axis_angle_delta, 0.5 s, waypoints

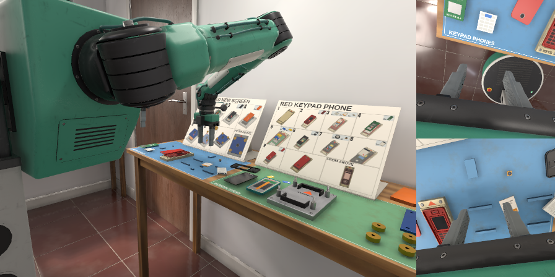R 596 -15 85, 0 0 -100, -18 -98 0, 54. L 485 284 142, -2 0 -100, -11 -99 0, 58. Base. Camera -192 -578 305, 80 56 -21, 58 -82 3

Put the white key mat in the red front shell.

right position: 2.7 -11.0 -0.1; rotation: -0.96 0.18 -0.22 0.2
left position: 6.5 0.3 -8.8; rotation: -0.05 -0.10 -0.99 3.7
base: 0.0 0.0 0.0
